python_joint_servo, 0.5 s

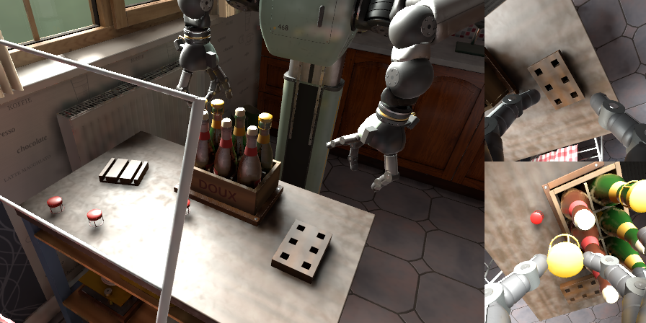R joints 125 18 -119 95 -70 33 1, 542 -95 317, -2 0 -100, -95 30 2, 32, tips 0 -26 145, 23 77 145, 0 24 146, -23 79 145. L joints 124 48 -130 95 -73 26 9, 537 336 253, -6 -9 -99, 55 83 -11, 51, tips 0 35 145, 23 -101 131, 0 -33 147, -23 -103 129. Torso joints 732. Base. Camera 1217 378 702, -73 -37 -57, -48 87 5
right.servo_j([2.190, 0.314, -2.080, 1.653, -1.229, 0.580, 0.013])
right.gripper.move(0.032)
right.move_thumb(0.000, -0.026, 0.145)
right.move_index(0.023, 0.077, 0.145)
right.move_middle(0.000, 0.024, 0.146)
right.move_ring(-0.023, 0.079, 0.145)
left.servo_j([2.160, 0.840, -2.270, 1.665, -1.273, 0.461, 0.161])
left.gripper.move(0.051)
left.move_thumb(0.000, 0.035, 0.145)
left.move_index(0.023, -0.101, 0.131)
left.move_middle(0.000, -0.033, 0.147)
left.move_ring(-0.023, -0.103, 0.129)
torso.move(0.732)
base.move(0.000, 0.000, 0.000)

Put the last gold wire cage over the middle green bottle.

right.servo_j([2.202, 0.322, -1.897, 1.961, -1.226, 0.528, 0.414])
right.gripper.move(0.017)
right.move_thumb(0.000, -0.017, 0.142)
right.move_middle(0.000, 0.010, 0.142)
left.servo_j([2.159, 0.838, -2.270, 1.663, -1.273, 0.461, 0.160])
left.move_index(0.023, -0.103, 0.129)
left.move_middle(0.000, -0.034, 0.147)
left.move_ring(-0.023, -0.103, 0.128)
